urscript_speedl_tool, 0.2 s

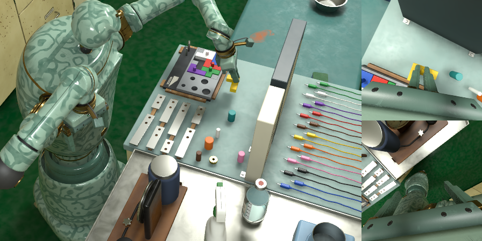R -233 1092 892, 0 100 0, -68 0 -74, 110. L 231 1273 1319, 36 93 -5, -13 0 -99, 11. Base. Camera 1359, 2 75 66, 100 -2 0

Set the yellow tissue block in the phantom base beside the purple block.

speedl(in_tool([0.000, 0.000, 0.000, 0.00, 0.00, 0.00]), a=5) # right
rq_move(0) # right
speedl(in_tool([-0.183, -0.183, -0.068, -0.02, -0.01, 0.07]), a=5) # left
rq_move(255) # left
set_base([0.000, 0.000, 0.00])
